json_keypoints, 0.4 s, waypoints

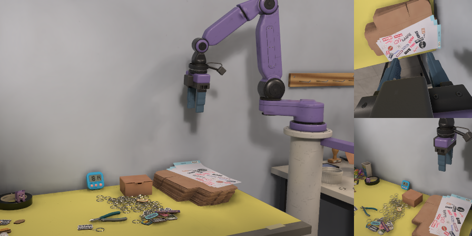R 349 -192 302, -1 -12 -99, -1 -99 12, 54. Camera 1120 1184 497, -45 -88 -15, -89 45 2
{"arm": {"points": [349.7, -178.5, 420.8, 349.1, -155.7, 297.3, 348.2, -229.2, 306.0]}}

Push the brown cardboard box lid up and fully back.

{"arm": {"points": [411.3, -144.5, 347.6, 408.9, -165.9, 228.4, 407.7, -198.1, 239.0]}}
